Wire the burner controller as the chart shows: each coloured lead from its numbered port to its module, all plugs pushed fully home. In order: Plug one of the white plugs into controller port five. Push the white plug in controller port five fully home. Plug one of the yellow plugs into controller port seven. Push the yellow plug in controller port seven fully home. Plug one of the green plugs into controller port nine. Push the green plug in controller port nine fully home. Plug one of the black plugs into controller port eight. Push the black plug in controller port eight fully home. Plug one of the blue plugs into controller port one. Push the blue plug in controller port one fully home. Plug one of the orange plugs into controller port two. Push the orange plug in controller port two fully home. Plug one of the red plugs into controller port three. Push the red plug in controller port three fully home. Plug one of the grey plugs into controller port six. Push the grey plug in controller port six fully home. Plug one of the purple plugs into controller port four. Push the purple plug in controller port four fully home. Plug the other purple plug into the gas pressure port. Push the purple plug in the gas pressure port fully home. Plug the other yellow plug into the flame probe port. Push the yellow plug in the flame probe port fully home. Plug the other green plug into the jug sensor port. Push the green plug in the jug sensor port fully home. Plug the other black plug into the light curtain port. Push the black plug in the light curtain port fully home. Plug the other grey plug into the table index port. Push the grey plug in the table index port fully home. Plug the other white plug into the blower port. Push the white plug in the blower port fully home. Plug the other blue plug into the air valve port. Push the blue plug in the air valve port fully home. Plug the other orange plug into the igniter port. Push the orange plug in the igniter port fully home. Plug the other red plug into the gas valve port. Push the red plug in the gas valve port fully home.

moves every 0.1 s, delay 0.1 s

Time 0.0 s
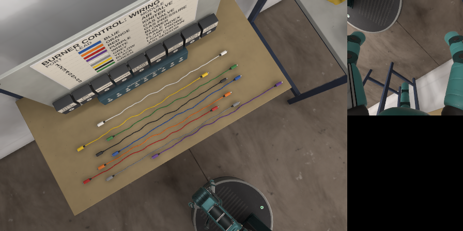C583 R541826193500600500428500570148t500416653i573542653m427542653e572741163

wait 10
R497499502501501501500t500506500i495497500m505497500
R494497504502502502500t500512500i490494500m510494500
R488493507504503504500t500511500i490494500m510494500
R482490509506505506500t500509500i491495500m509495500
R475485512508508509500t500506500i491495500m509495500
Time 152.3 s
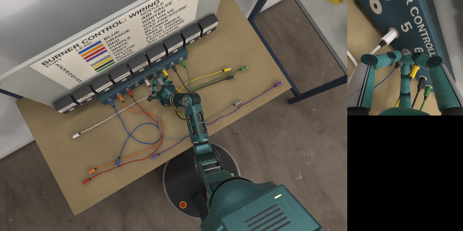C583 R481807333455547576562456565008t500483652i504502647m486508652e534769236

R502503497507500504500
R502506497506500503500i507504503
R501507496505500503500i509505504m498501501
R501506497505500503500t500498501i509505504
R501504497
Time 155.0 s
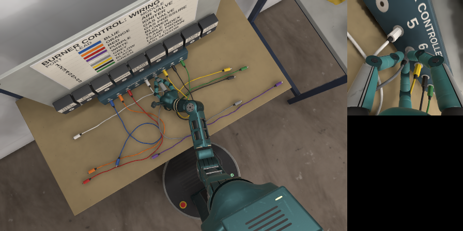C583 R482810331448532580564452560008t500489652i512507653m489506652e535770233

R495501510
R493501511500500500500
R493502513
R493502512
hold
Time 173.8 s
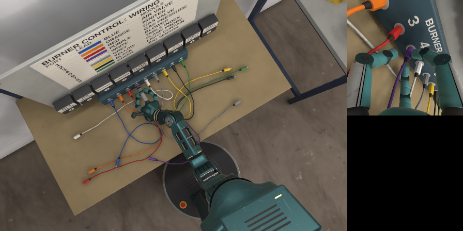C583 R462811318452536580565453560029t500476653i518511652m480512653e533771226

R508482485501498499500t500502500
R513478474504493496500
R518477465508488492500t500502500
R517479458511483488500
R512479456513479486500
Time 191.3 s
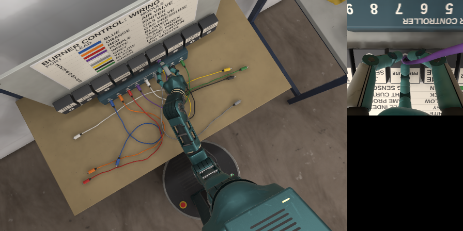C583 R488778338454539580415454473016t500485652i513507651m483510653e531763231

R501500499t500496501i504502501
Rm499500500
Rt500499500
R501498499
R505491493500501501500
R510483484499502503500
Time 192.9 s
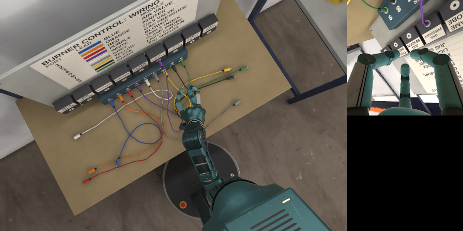C583 R515768311482530594455413519025t500479652i517510652m481511652e544763206

R510503518501526520500
R508504521501526520500
R508504524502527519500
R507504524503527519500
R507505523504526519500
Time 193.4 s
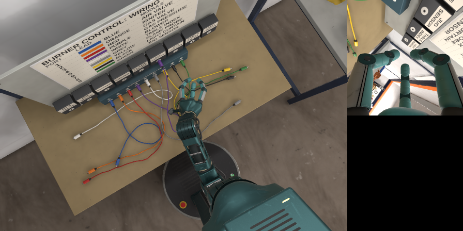C583 R521769320517527595500404528025t500479652i517510652m481511652e538764217

R508507521505526519500
R510508519506526519500
R512511517507526519500
R515515514508525520500
R518519512508525520500
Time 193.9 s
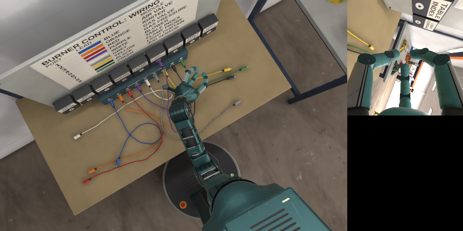C583 R527773331550530581542409508025t500479652i517510652m481511652e532763230

R520523511508525519500
R521527512508525518500
R521530513508526518500
R521532514508527517500
R520533514507528516500
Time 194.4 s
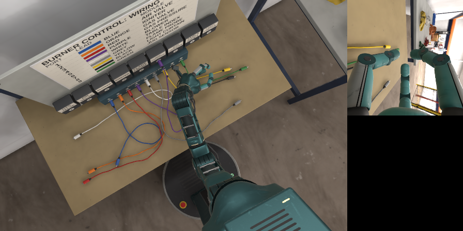C583 R537786337570541558565429471025t500479652i517510652m481511652e531762237

R519533515506528516500
R519531515506527516500
R519530513507525515500
R516525508506520513500
R512518505505513510500
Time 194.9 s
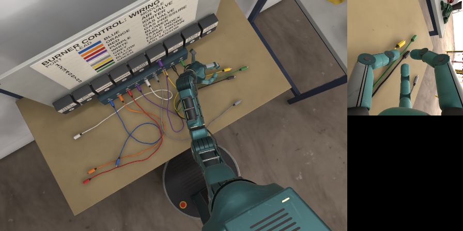C583 R548803343578557526557452433025t500479652i517510652m481511652e529756253

R506510502503507506500
hold
R500500500
hold
R502500501
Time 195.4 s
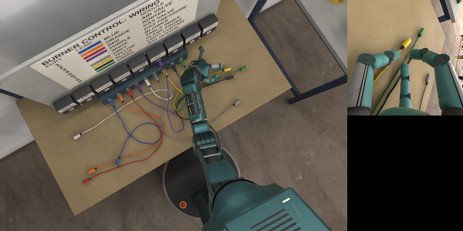C583 R551808345575563519552461424025t500479652i517510652m481511652e530755256

R511503503
R522506506
R528512507
R527516507501500500500
R518518505
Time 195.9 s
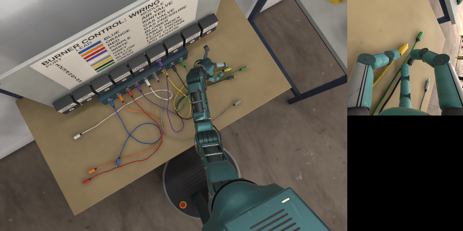C583 R558811347575563519552461424025t500479652i517510652m481511652e532754258

R510516503
R503510501
hold
Rt500498501
hold
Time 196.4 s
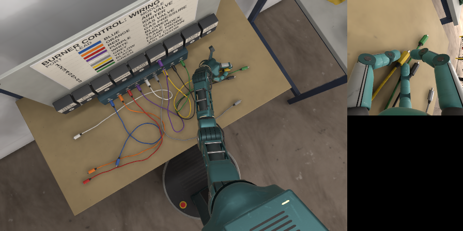C583 R563816348576562520552461424022t500481652i517510652m483510652e534752261

Rt500497501m498501501
Rt500500501i498499500m500500501
Rt500503501i496498500m503498501
hold
Rt500503501i496498500m503498501
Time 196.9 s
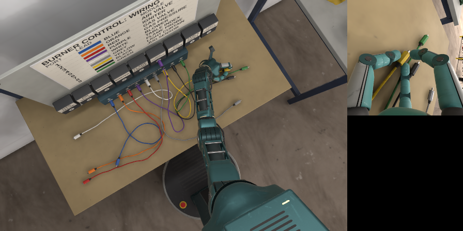C583 R563816348575563520552461424019t500483652i516509652m484509652e534753261

Rt500503499i495497498m504497498
Rt500507497i490494495m510494495
Rt500511494i486492492m515491491
Rt500511495m514492492
Ri495497497
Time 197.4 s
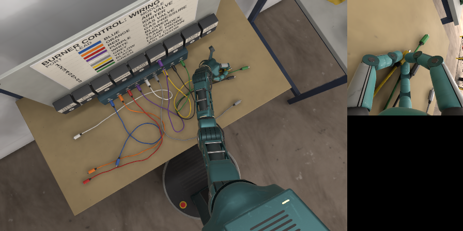C583 R563816348575563520552461424007t500486652i505503648m487507652e534753261

hold
hold
R500495498498500499500
R499487497497499498500
R494479495492496494500t500509496i498499499m512493494
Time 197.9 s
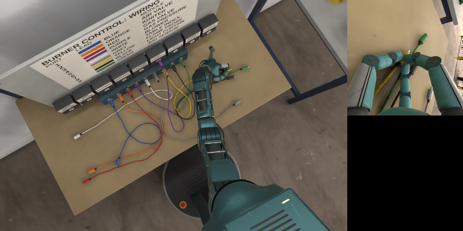C583 R563815348576562519552459425005t500486652i504502647m487507652e534753261

R488477490487492490500t500507497i499500500m510494495
R483477487483490487500t500508497
R479479484481489486500t500509496i498499499m511493494
R473477482481488486500m512493493
R467475480481486488500m511493494
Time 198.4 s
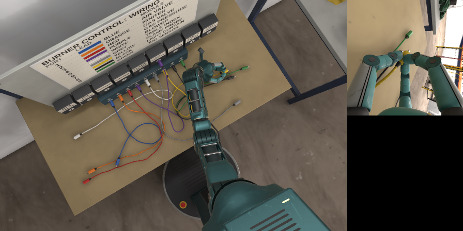C583 R556803342584551517552433447006t500485652i504502648m487507652e530754259

R461470479482484492500t500508496i499500499m510494494
R457464480483482496500t500507496i499500500m510494495
R458461485487479500500i501500500m509495495
R462460490491477505500
R467463492494477508500t500509496i498499499m511493494
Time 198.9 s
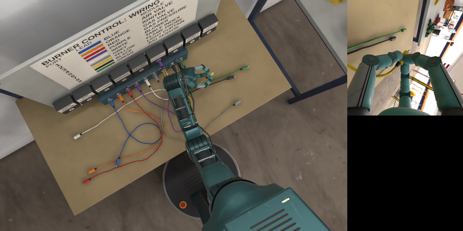C583 R536786333580550532556419486006t500485652i504502648m487507652e524756253

R470466493497477511500t500510496i496498498m513492493
R472472492500477512500t500510495i495497497
R472476491502477513500
R471480491503478513500t500510495i497498498
R469485491503477513500t500509496i498499499m512493493
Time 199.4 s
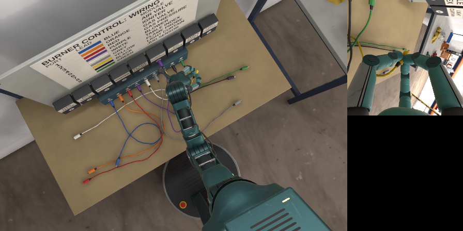C583 R519771329549564559571431515005t500486652i503502647m487507652e525758247

R466491493503477512500
R463496494502476512500m512493494
R460500495502476511500
R458503494501476511500t500508496i499499499m511494494
R456506494500476511500t500506497i501501501m509495495
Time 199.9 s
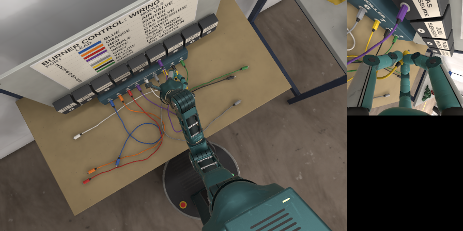C583 R499769326507567574572445543005t500486652i503502647m487507652e528760243

R455507494500476512500t500505498i502501502m508496496
R456509494500477513500t500506497i501501501m509495495
R459509496500480512500t500507497i499500499
R469510501500486509500
R479510506500493506500t500506497i501500500m507496496
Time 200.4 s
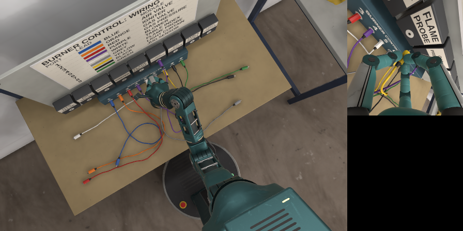C583 R476772323465564569560459569006t500485652i504503648m487507652e528760242

R490507506500497503500t500507496m509495495
Rt500506498m507496497
Rt500504499i503502502m505497498
Rt500505498i502501501m506497497
hold
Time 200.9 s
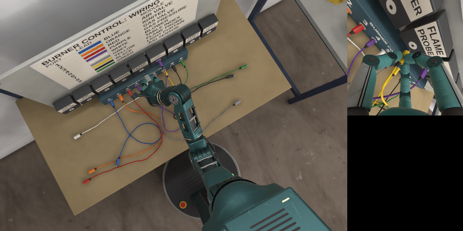C583 R472775325460563567558461571008t500485653i506504649m487508653e528760243

Rt500504498i501501501
R499501500t500505498i499500500
R498501502t500506497m507496496
R497500505i498499499m508496496
R496499507
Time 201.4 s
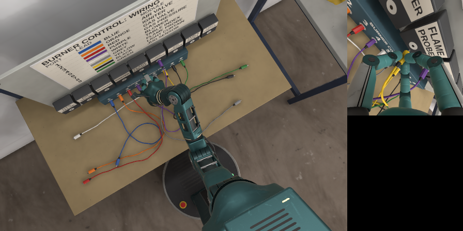C583 R472775325460563567558461571008t500485652i506504649m487507652e528760243

R496499507
R497500506501501500500
R498500504502501501500
R498501502504500503500
R499501501506500504500
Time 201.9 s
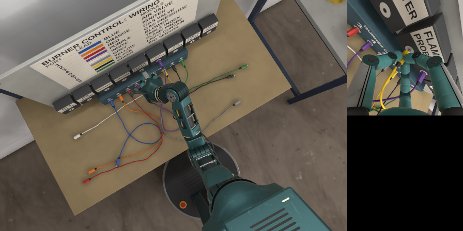C583 R470775328460561568559460570007t500485652i505503649m487507652e527759245

R500501501507500504500
R500501501507500504500
R499500502505500503500
R498500503t500507497i499499499m508495496
R498500504t500508497i497498499m510494495
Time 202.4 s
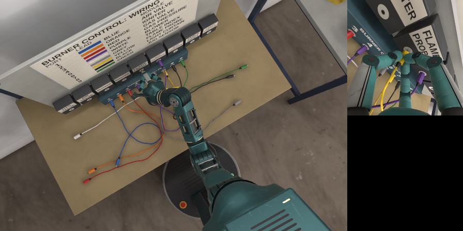C583 R470775328457552574562457566007t500485652i505503649m487507652e529761240

R497500505t500509496i496498498m512493494
R497500506t500510495i495497497m513492492
R496500506t500511494i495497496m515491491
R497501505t500513494i495497496m516491491
hold
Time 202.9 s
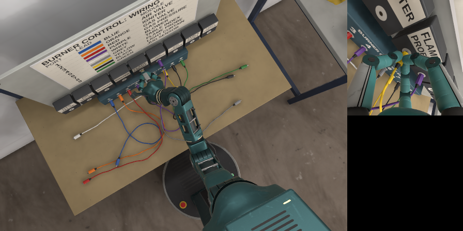C583 R469775329457552574562457566004t500486652i502501647m488507652e529760241

Rt500512494
hold
Rt500509496i497498498m512493494
R500501500t500502499i500500501m503498498
R501501498t500498501i501501501m499501501
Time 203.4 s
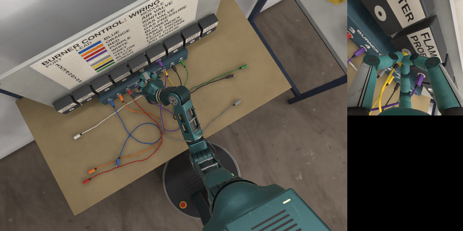C583 R469775329457551574562457566001t500487651i501501646m489507651e528760241

R501502497503499501500t500497500i502501500m498501500
R501502497506499503500t500497500i503502500m497501500
R502501497507500504500t500497500i503502500m497502500
R502501498507500505500t500494500i508505502m495503500
R501503498507500504500t500495501i511506504m495503501
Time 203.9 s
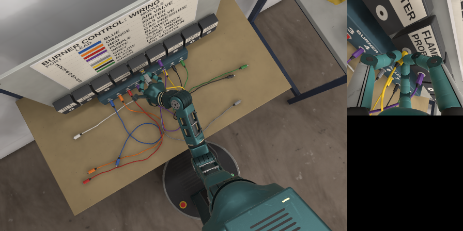C583 R470775328454544577564455563009t500483652i504503647m485509652e530762237

R501506498506500503500i511506505m497502501
R500506498506500503500i508505504
R501506498505500503500i505503502
R501504498i503502501
hold
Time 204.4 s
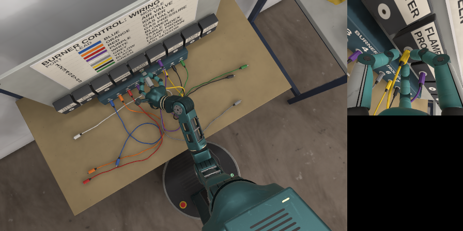C583 R470777328452533581566453558025t500478653i517510652m481511653e533763231

hold
hold
R499502500t500505500i496498501m505497500
R499504500
R500503500t500505500i496497500m505497500
Rt500505500i494497500m505497500
